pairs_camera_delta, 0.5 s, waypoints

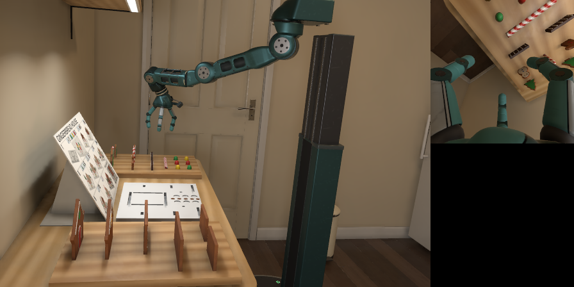R -262 -78 1824, -15 98 12, -80 -5 -60, 104, tips 0 -64 153, 50 29 153, -50 29 153. Base. Camera 513, 7 -97 -22

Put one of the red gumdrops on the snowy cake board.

position x=-10 y=+31 z=-40 rotation rx=+0.0 ry=-18.1 rz=-2.0 grip=-39 thumb thumb_x=+0 thumb_y=+16 thumb_z=+0 index index_x=-20 index_y=-11 index_z=+0 middle middle_x=+20 middle_y=-11 middle_z=+0
